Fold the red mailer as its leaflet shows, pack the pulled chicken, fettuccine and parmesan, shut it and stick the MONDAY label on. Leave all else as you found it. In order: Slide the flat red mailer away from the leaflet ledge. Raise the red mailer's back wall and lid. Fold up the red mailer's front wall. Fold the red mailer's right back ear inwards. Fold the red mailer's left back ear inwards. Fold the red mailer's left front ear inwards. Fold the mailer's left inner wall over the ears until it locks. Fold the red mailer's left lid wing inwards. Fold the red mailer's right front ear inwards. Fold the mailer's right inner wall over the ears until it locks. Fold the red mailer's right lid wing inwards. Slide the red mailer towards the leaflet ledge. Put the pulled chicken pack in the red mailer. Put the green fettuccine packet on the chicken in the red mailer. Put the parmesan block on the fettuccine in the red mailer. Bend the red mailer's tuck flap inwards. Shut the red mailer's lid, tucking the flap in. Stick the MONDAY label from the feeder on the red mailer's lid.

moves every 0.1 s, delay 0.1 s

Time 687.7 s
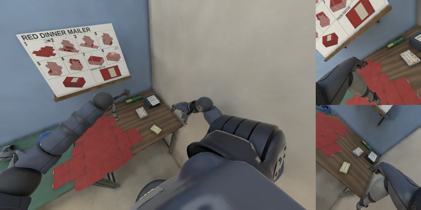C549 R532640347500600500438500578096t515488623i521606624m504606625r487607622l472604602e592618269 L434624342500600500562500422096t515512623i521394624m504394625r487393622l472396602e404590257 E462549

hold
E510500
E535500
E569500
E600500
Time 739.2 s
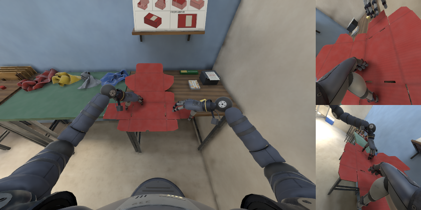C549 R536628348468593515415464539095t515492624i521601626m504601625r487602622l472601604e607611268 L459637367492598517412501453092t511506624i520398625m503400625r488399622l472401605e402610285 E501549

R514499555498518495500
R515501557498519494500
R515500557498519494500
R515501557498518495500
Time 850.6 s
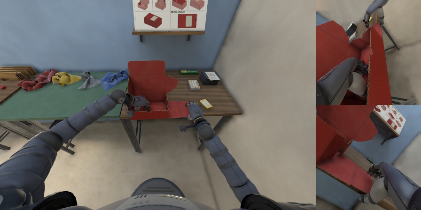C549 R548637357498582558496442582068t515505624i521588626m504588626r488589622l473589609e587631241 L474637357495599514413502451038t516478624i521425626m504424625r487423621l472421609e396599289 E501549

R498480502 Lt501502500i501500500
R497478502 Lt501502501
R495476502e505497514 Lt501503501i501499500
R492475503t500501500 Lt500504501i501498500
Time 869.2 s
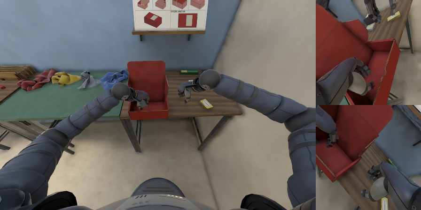C549 R536609356501600500469500595037t515521624i521573625m504573625r488573622l472576609e612571292 L479621353497600503448501415023t515472624i521434625m504434625r487434621l472431610e402600293 E501549

L509478491498476497500
L512482484498476498500
L513492479499479499500
L513503478499483500500
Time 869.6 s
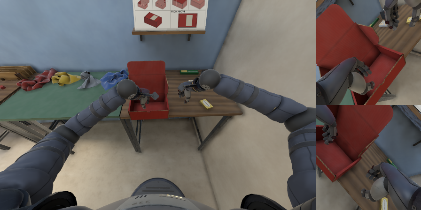C549 R535609356501600500469500595037t515521624i521573625m504573625r488573622l472576609e612571292 L483613348500600501480501402022t515472625i521434625m504434625r487434621l472431610e410601297 E501549

L508515483499489500500
L503524492
L500525499
L499519501
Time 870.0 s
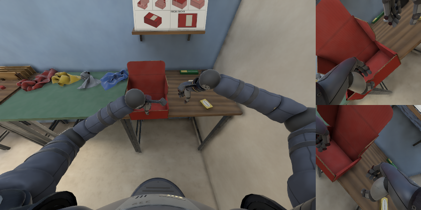C549 R535609356501600500469500595037t515521624i521573625m504573625r488573622l472576609e612571292 L485621343500600500489500401022t515472625i521434625m504434625r487434621l472431610e413606294 E501549

L500510500
L500504499
hold
L500500500
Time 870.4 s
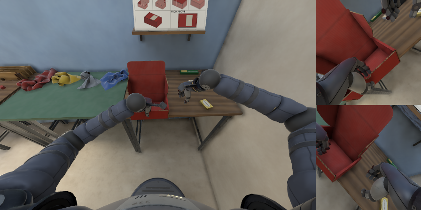C549 R535609356501600500469500595037t515521624i521573625m504573625r488573622l472576609e612571292 L485624343500600500489500401022t515472625i521434625m504434625r487434621l472431610e412607293 E501549

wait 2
L500499500
L500498499
hold
L500499499
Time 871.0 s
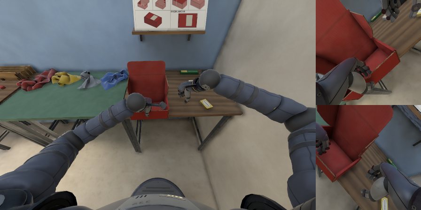C549 R535609356501600500469500595037t515521624i521573625m504573625r488573622l472576609e612571292 L485624343500600500489500401022t515472625i521434625m504434625r487434621l472431610e412607293 E501549

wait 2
Lt500495500i500503500m500504500r500503500l500505500
Lt500494500m500505500r500504500l500506500
Lt500494500i500504500m500505500r500504500l500506500
Lt500495500i500504500m500505500r500504500l501506500
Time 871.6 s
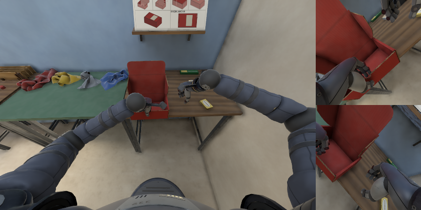C549 R535609356501600500469500595037t515521624i521573625m504573625r488573622l472576609e612571292 L485624343500600500489500401013t515466625i521438625m504439625r487437621l472437610e412607293 E501549

Lt500495500i500504500m500505500r500504500l501506500
Lt500495500i500504500m500505500r500504500l500506500
Lt500495500i500504500m500505500r500504500l500506500
Lt500500499i500504500m500505500r500504500
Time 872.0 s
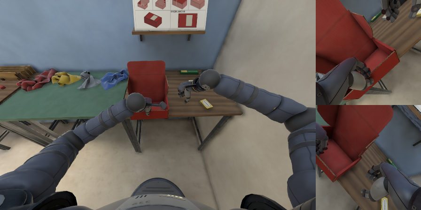C549 R535609356501600500469500595037t515521624i521573625m504573625r488573622l472576609e612571292 L485624343500600500489500401002t515461625i521443625m504445625r487442621l472445610e412607293 E501549

Li500504500m500505500r500504500
Lt500495499i500501500m500501500r500506500l500502500
Lt501486497i500502499m500500499
Lt502480493i500505497m500501498
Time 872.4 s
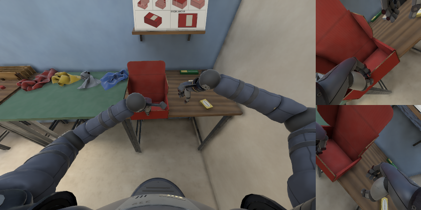C549 R535609356501600500469500595037t515521624i521573625m504573625r488573622l472576609e612571292 L485624343500600500489500401000t515460625i521444625m504447626r487449621l472448610e412607293 E501549

L500500501t502481493i499508497m500504498
L502500506t501484493i499510496m501506497r501503499
L504500512500499500500t501485494
L508500522t501484494
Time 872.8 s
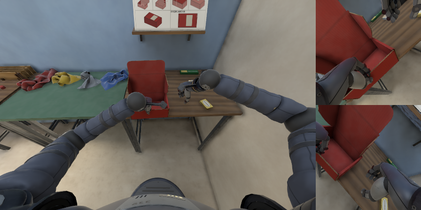C549 R535609356501600500469500595037t515521624i521573625m504573625r488573622l472576609e612571292 L486624345500600500489500401000t516458624i521444625m504446625r488450621l472448610e414606294 E501549

L510500531501498500500e515492514
L512500535501498500500e517490516
L512500536500498500500
L512500535500498500500
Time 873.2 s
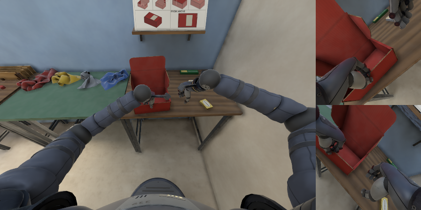C549 R535609356501600500469500595037t515521624i521573625m504573625r488573622l472576609e612571292 L491624359500600500492500400000t516458624i521444625m505447625r488450621l472448610e421603300 E501549

L512500535
L512500535501498500500
L512500535
L512500535501498500500
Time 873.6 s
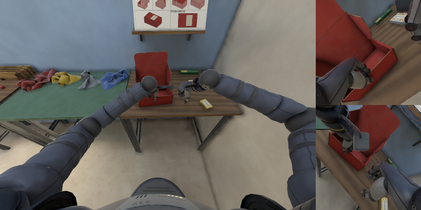C549 R535609356501600500469500595037t515521624i521573625m504573625r488573622l472576609e612571292 L496624374500600500495500400000t516458624i521443625m505447625r488450621l472448610e431598306 E501549

L512500533500498500500
L509500526
L506500517501499499500
L502500509
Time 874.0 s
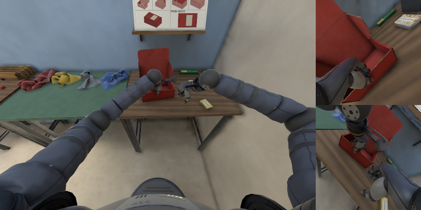C549 R535609356501600500469500595037t515521624i521573625m504573625r488573622l472576609e612571292 L500624386500600499497499400000t516458624i521443625m505447625r488450621l472448610e439593309 E501549

L500500503
hold
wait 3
L500500499
hold
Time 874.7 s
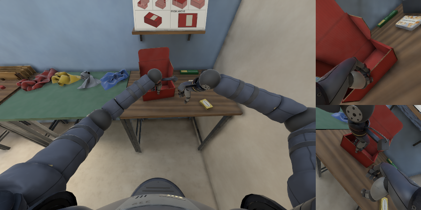C549 R535609356501600500469500595037t515521624i521573625m504573625r488573622l472576609e612571292 L500624386500600500497500400000t516458624i521443625m505447625r488450621l472448610e439593309 E501549

L500500499
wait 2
Lt500488495i500508497m500504498
Lt500496498i500503499m500501499r500501500
Lt500501500i500499500m500499500r500499500l500499500
Lt500502500i500498500m500498500r500497500l500497500
Lt500503500i500497500m500497500r500496500l500496500
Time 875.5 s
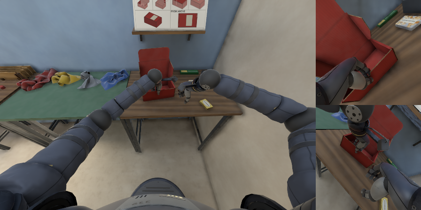C549 R535609356501600500469500595037t515521624i521573625m504573625r488573622l472576609e612571292 L500624386500600500497500400001t516460624i521442625m505445625r488449621l472447610e439594310 E501549

Lt500504500i500496500m500496500r500495500l500495500
Lt499513500i500489500m500488500r500490500l500485500
Lt499520500i500481500m500484500r500479500l501483500
Lt499525500i500476500m500482500r500476501l499479500
